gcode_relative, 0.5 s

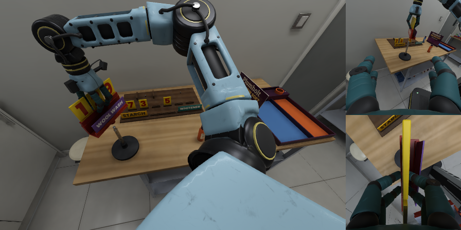R 498 -178 1125, 0 0 -100, -97 -26 0, 3, tips 19 -9 130, 19 10 131, -19 10 131, -19 -10 131. L 451 261 1115, 19 -95 -26, -95 -24 18, 112, tips 19 66 131, 19 -66 131, -19 -66 131, -19 66 131. Base. Head -54 47. Camera 94 -65 1427, 40 -55 -73, -81 -59 0

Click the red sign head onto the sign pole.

T1 G91 G1 X1.5 Y0.5 Z-0.5 A-0.1 B0.2 C0.0 S0.0
T2 G91 G1 X1.5 Y0.6 Z-0.6
M100 (base) 1.4 -0.1 0.1
